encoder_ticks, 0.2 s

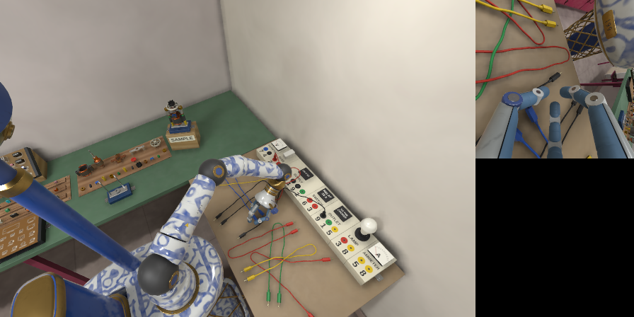R joints -40 75 -43 70 -144 -99 39, 427 127 68, -72 -17 -68, -53 76 37, 21, tips 0 -19 147, 16 9 147, -16 10 147. Torso joints 587. Base. Camera 233 -305 1052, 24 60 -76, 88 -47 -10
1590,2906,1554,2844,409,920,2495,21,0,-19,147,16,9,147,-16,10,147,587,0,0,2048

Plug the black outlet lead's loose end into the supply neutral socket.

1587,2910,1557,2852,414,933,2493,22,0,-19,147,16,9,146,-16,9,146,587,0,0,2048
